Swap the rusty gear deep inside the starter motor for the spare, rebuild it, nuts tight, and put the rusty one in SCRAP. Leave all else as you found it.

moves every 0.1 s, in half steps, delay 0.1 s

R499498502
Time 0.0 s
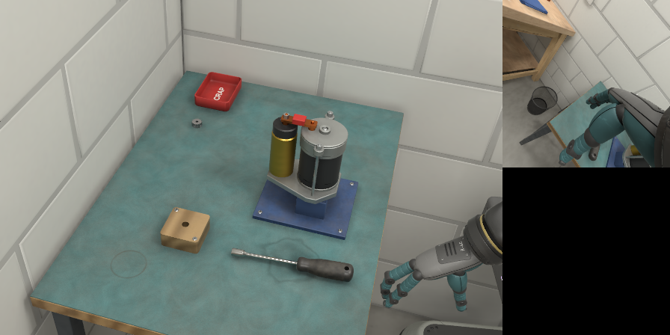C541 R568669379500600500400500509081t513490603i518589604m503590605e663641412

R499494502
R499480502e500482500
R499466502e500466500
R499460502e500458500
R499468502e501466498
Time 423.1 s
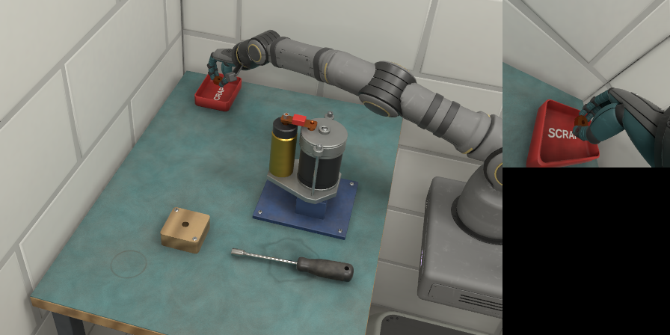C541 R492710574483597520438474574017t513524604i518553605m504555604e574660493

hold
hold
R501514503
R501530503
R500542504
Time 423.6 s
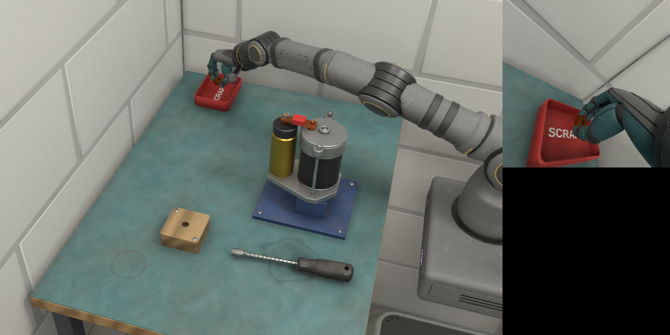C541 R492711575483597520438474574017t513524604i518553605m504555604e574660493

R499544502
R499536502
R500528500
R500516500
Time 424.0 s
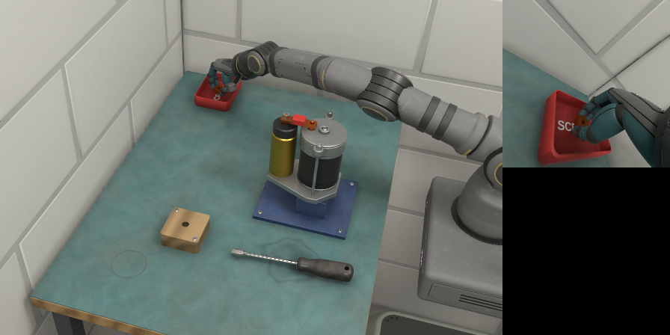C541 R492717575483597520438474574017t513524604i518553605m504555604e574663494

hold
hold
hold
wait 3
Re508490514
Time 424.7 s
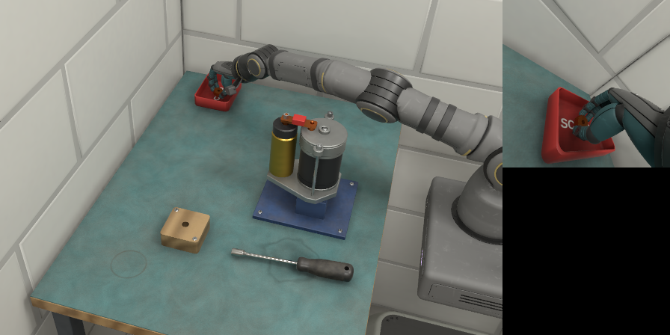C541 R492718575483597520438474574017t513524604i518553605m504555604e573664494

hold
Re515484523
R499502502
Re516488525
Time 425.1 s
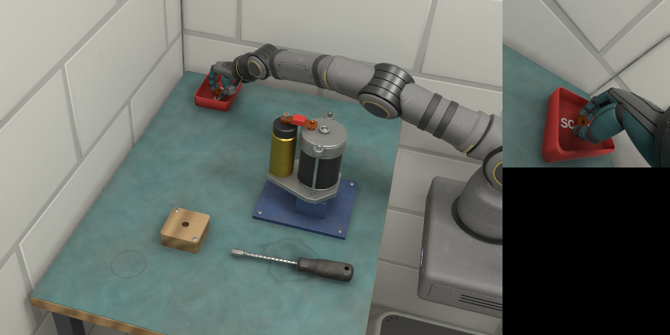C541 R492719575484597520438474574017t513525604i518554605m504555605e575662496

hold
Re518490526
hold
hold
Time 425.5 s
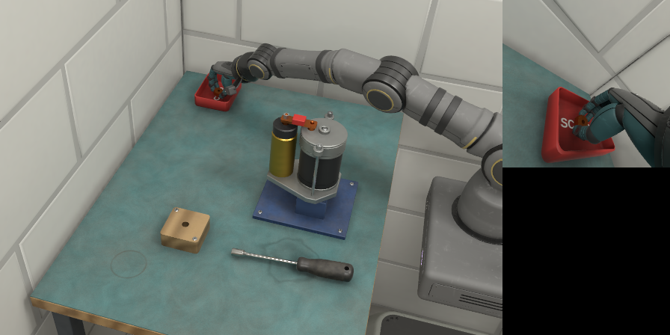C541 R492718575484597520438474574017t513525604i518554605m504555605e577661499

Rt501513497
hold
hold
hold
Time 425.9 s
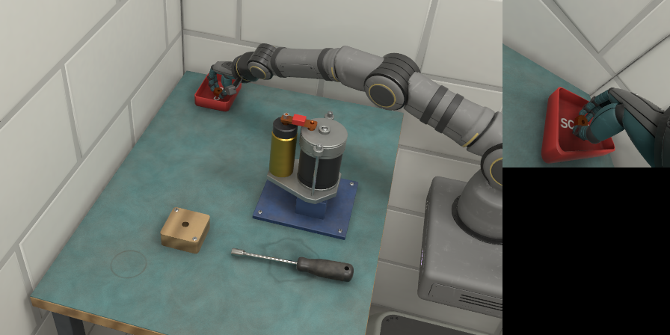C541 R492718575483597520438474574017t513524604i518554605m504555605e578660501

Rt501510497i499492498
R499504502500498500500t500504499i500497499m500499500
Rt500499500i500501500m500501500
Rt500499500i500501500m500501500
Rt500498500i500502500m500502500
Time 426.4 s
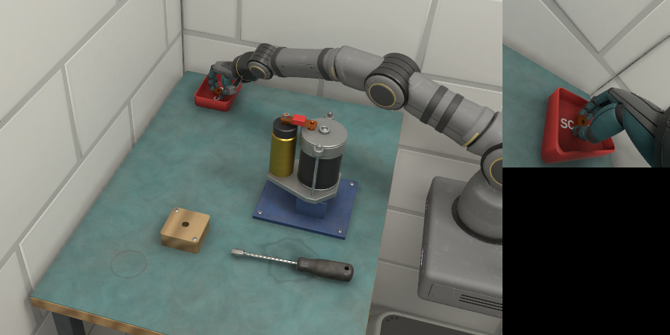C541 R492718575483597520438474574019t513524604i518555606m504556605e578660501

R500500500t500497500i500502500m500502500
R500480500t500495500i500503500m500503500
R500454500
R500416500t500495501i500502500m500501500
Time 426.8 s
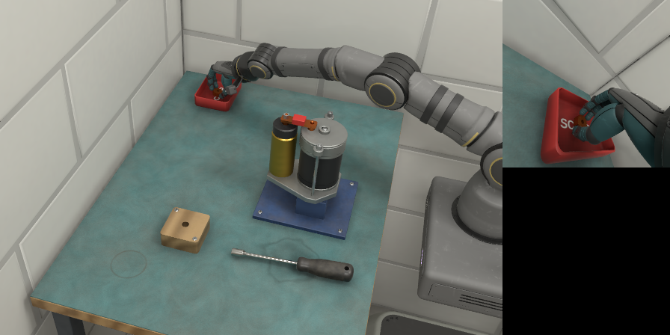C541 R492718575483597520437474574023t513522604i518558606m504558605e578660501

R503388499t500498500
R517376489497500497500
R532376478494500493500t500501500i499500500
R550382463488500491500
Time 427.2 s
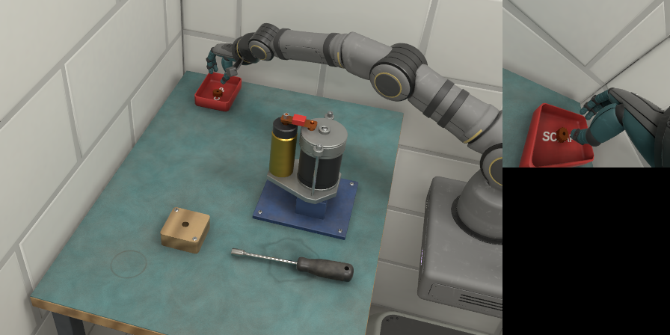C541 R493704575483597520437474574029t513518604i518559606m504559605e580653500

R563388453485500488500
R571390448483500487500
R572394444484500485500
R572394444484500485500
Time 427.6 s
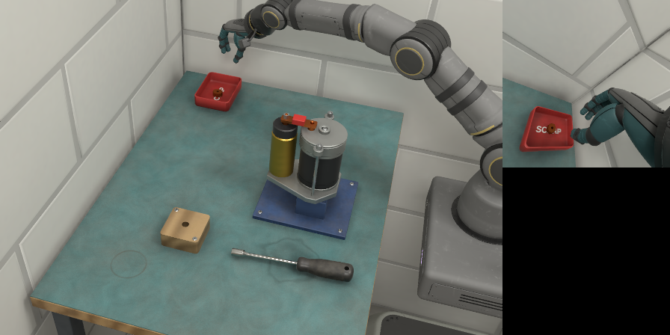C541 R501686568488598513436482575028t513519605i518559606m504559605e587638496

R572396446484500485500
R568402449485500488500
R563414453485500488500
R551444461489500489500
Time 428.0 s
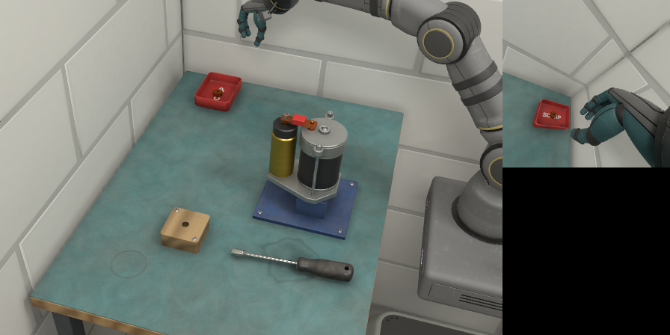C541 R512670560495600506435493576028t513519605i517559606m504559605e596627491

R536474473492500493500
R521494484
R511502493497500497500
hold
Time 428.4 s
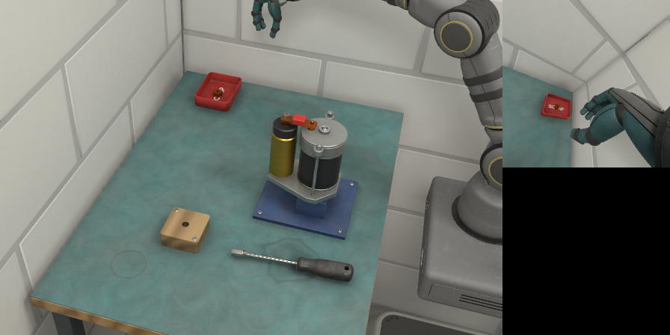C541 R519663554499600501435499576028t513519605i517559606m504559605e601623488

hold
R500500500
hold
hold
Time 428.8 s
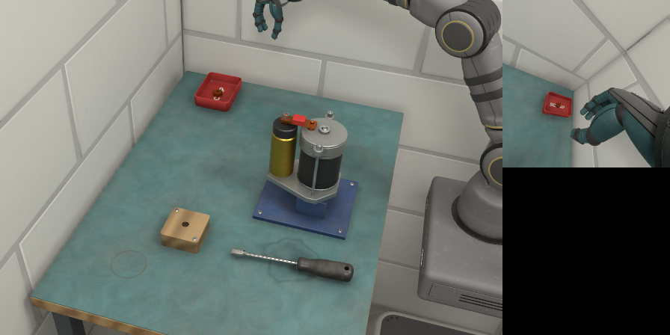C541 R520664554500600500435500576028t513519605i517559606m504559605e601623488

hold
hold
hold
hold
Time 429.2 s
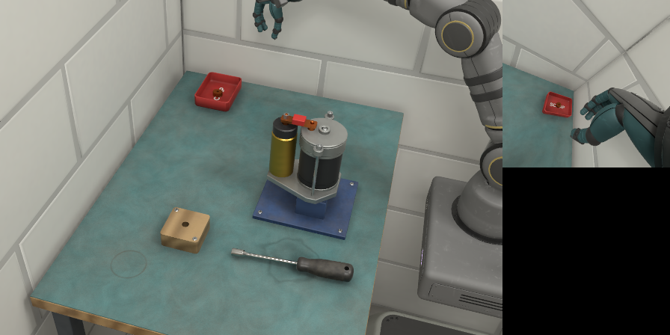C541 R520663554500600500435500576028t513519605i517559606m504559605e601623488

hold
hold
hold
hold
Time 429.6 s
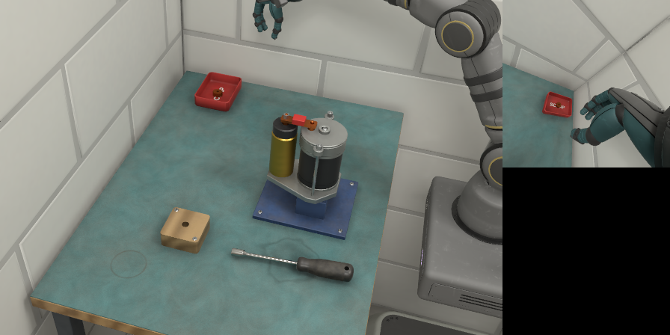C541 R520663554500600500435500576028t513519605i517559606m504559605e601623488

done
